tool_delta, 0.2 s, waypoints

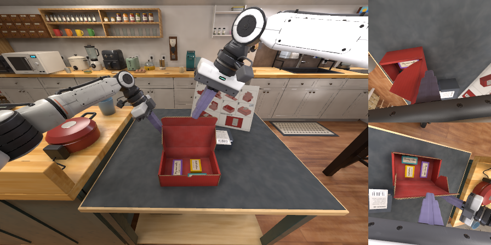R 41 217 371, -38 91 16, -92 -39 -1, 0. L -98 355 450, 47 89 1, -1 0 100, 0. Base. Head 0 34. Camera 519, 0 56 83, 100 0 0

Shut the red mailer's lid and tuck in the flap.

R530486531501501500501 L466498520500500500501 B500500500
